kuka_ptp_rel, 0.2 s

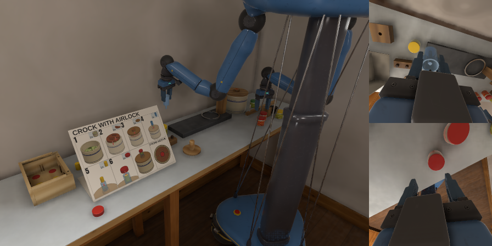R joints -39 -8 116 0 -109 29, 315 -27 913, 0 0 -100, 17 -99 0, 67. L joints 57 14 105 7 -113 -16, 346 575 994, 16 3 -99, 60 -80 7, 35. Torso joints 770. Base. Camera -969 665 1487, 88 -14 -45, -15 -99 1

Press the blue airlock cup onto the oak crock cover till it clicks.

R: PTP_REL {A1 -0.05, A2 0.00, A3 0.01, A4 -0.01, A5 -0.01, A6 0.04}
L: PTP_REL {A1 -5.43, A2 -2.20, A3 5.29, A4 0.74, A5 -0.76, A6 4.72}
L: GRIP(21.6)
